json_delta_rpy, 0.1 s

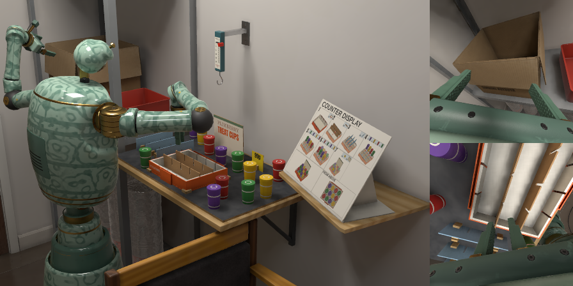R 409 -157 128, 0 0 -100, -85 -52 0, 26. L 185 631 423, 82 41 -41, 16 -83 -53, 110. Base. Camera -895 -2140 1033, 56 75 -36, 80 -60 -1

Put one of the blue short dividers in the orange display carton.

{"right": {"position": {"x": 0.4, "y": 13.1, "z": -1.7}, "rotation": {"roll": 0.0, "pitch": -0.2, "yaw": 3.8}}}
